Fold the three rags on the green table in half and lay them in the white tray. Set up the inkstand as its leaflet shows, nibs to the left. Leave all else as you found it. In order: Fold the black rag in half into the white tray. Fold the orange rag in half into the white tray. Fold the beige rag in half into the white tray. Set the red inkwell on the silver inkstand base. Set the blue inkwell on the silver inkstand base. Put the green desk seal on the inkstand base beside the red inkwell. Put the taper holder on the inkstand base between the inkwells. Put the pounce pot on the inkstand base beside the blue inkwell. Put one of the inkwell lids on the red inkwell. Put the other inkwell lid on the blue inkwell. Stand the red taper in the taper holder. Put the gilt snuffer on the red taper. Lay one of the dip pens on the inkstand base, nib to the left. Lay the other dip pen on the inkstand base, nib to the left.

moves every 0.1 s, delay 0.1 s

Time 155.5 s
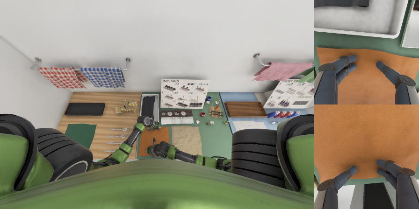C563 R490735262501600500600499499044t500469645i512531646m488531646e583648233 L491735308498600500600502499044t500531645i512470646m488469647e437653235 E500563

Rt500504500i500495500m500495500 Lt500496500i500504500
Rt500504500 Lt500495500i500505500m500506500
Rt500504500i500495500m500495500 Lt500494500i500505500m500506500
Rt500505500i500496500 Lt500499500i500505500m500506500
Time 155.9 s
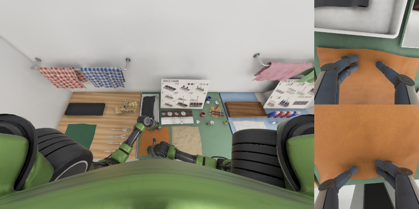C563 R490735262501600500600499499039t500471645i512526646m488528646e583648233 L491734308498600500600502499038t500529646i512474646m488475647e437653235 E500563

Ri500495500m500495500 L498502499i500505500m500506500
Rt500505500i500495500m500495500 Li500505500m500506500
Rt500505500i500496500 Li500505500m500506500
Rt500505500i500496500m500499500 Li500505500m500506500
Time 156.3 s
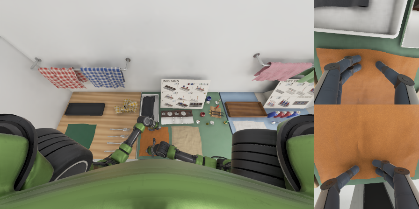C563 R490734262501600500600499499032t500475646i512521646m488528647e583648233 L491734308498600500600502499031t500529646i512480647m488482647e437653235 E500563

Rt500505500i500496500 Li500505500m500506500
Rt500506500i500496501 Li500505500m500506500
Ri500496500 Li500505500m500506500
Rt500501500i500495500 Li500505500m500506500
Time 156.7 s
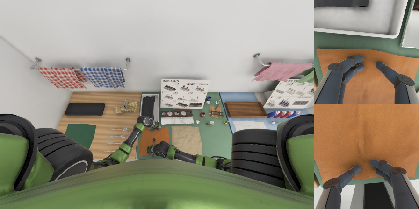C563 R490734262501600500600499499027t500478646i512516647m488528647e583648233 L491734308498600500600502499025t500530646i512486647m488489647e437653235 E500563

Ri500494500 Li500505500m500506500
Ri500495500 Lt500499500i500505500m500507499
Ri500494500m500499500 Li500505500m500502499
Ri500494500 Li500505500m500502499
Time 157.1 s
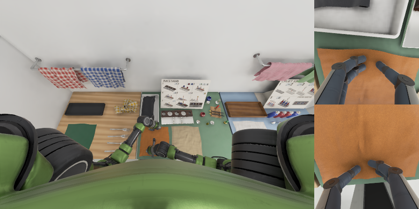C563 R490734262501600500600499499024t500478646i512511647m488528647e583648233 L490734308498600500600502499021t500530646i512491647m488492648e437653235 E500563

Ri500494500 Li500505500
Rt500502499i500498499 Li500506500
Rt500513496i500490496m500491498 Lt500499500i500501500m500501500
Rt500524490i500483491m500482494 Lt500488497i500509496m500510496
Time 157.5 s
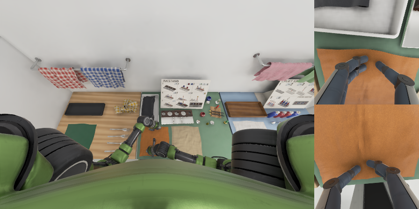C563 R490734262501600500600499499022t500478646i512508647m488527647e583648233 L490734308498600500600502499018t500529646i512495647m488494647e436653235 E500563

Rt500529485i500478488m500476491 Lt500476492i500517491m500517492
Rt500521488i500482490m500480493 Lt500470487i500521487m500522488
Rt500516492i500482491m500489497 Lt500478490i500517491m500517491
Ri500481491
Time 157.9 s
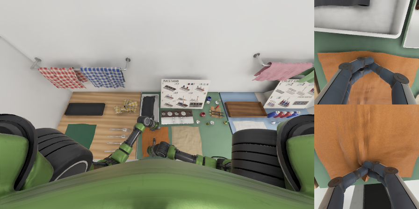C563 R490735262501600500600499499000t500494639i512501644m488508641e583648233 L490735308498600500600502499000t500512640i512507641m488507641e437653235 E500563

Rt500516492i500481490 Lt500506505i500493505m500493505
Rt500517491i500480489m500492497 Lt500506506i500490505m500490505
Lt500503504i500489504m500490504
R500500500m500491497 Lt500500502i500497502m500497502
Ri500479489 Lt500498501
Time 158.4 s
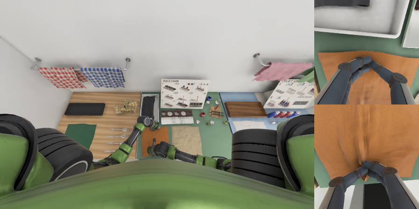C563 R490735262501600500600499499000t500494641i512501645m488508642e583648233 L490735308498600500600502499000t500514644i512501646m488499646e437653235 E500563

Rt500518490 Lt500497501i500500501
Rm500491496 L500500500t500496500
Ri500479488 L500497500500500499500t500495500
L500494500500500498500t500495500
L500494500t500495500
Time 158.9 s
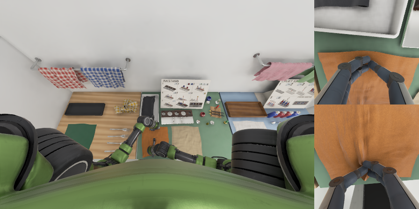C563 R490735262501600500600499499000t500494641i512500645m488507642e583648233 L491734308498600500600502499000t500511646i512500647m488499647e436653235 E500563

Lt500494500
Lt500494499
Lt500493499
Lt500498499i500498499m500498499
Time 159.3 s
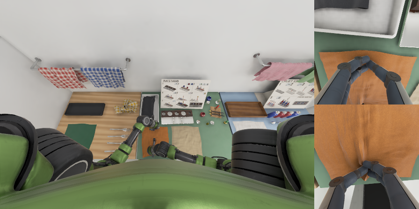C563 R490735262501600500600499499000t500494641i512500645m488507642e583648233 L491733308500600500600500499000t500507647i512498648m488498648e436653234 E500563

hold
hold
Lt500503500i500496500m500496500
Lt500516501i500483501m500483501
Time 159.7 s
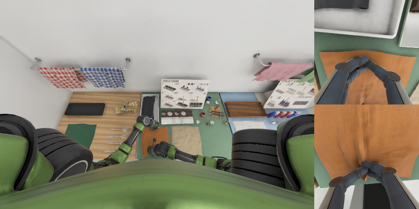C563 R490735262501600500600499499000t500494641i512500645m488507642e583648233 L491733308500600500600500499000t500506646i512495647m488495647e436653234 E500563

Lt500526500i500477500m500476500
Lt500526499i500474499m500474499
Lt500519498i500480499m500480499
Lt500510499
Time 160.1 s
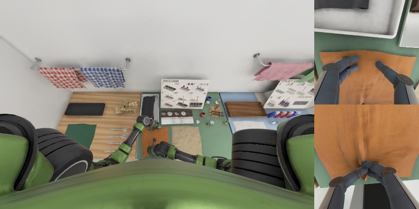C563 R490735262501600500600499499000t500494641i512500645m488507642e583648233 L491733308500600500600500499044t500532646i512471647m488471647e436653234 E500563

Li500494500
hold
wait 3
L500501499
L500502499
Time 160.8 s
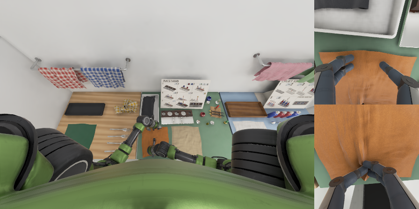C563 R490735262501600500600499499000t500494641i512500645m488507642e583648233 L491733308500600500600500499059t500539645i512463647m488463646e436653234 E500563

L500504499
L500504500
L500504500
L500503500
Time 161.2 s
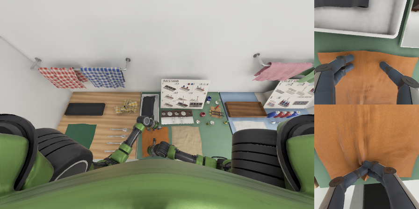C563 R490735262501600500600499499000t500494641i512500645m488507642e583648233 L491734308500600500600500499059t500539645i512463647m488463646e437653234 E500563

L500503499
L500502499
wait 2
L499500499
L498498499
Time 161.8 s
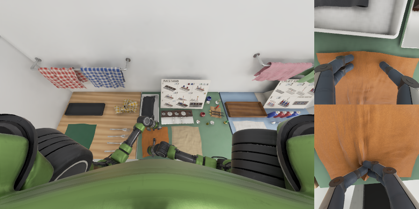C563 R490735262501600500600499499000t500494641i512500645m488507642e583648233 L491735308499600500600501499059t500539645i512462646m488462646e437653235 E500563

L496496499
L494495500i500499500
L492497500
L491500500
